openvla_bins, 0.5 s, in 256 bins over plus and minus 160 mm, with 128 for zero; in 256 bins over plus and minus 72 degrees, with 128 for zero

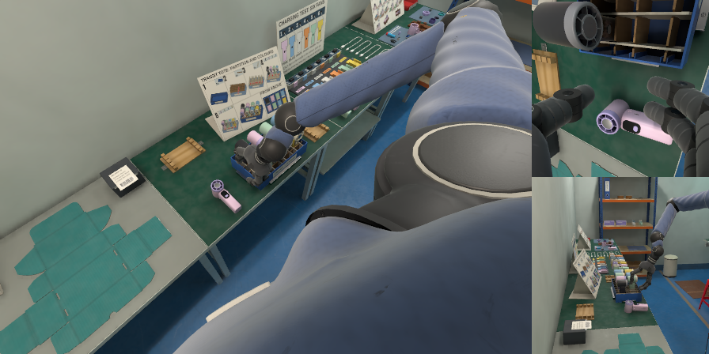R -73 -31 954, -36 19 92, 62 78 8, 56, tips 0 -40 176, 15 38 178, -15 38 178. Base. Camera 1719, 0 -55 -83

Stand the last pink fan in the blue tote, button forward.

82 141 125 104 148 114 93 128 128 128 128 128 128 128 128 128 128 128 128
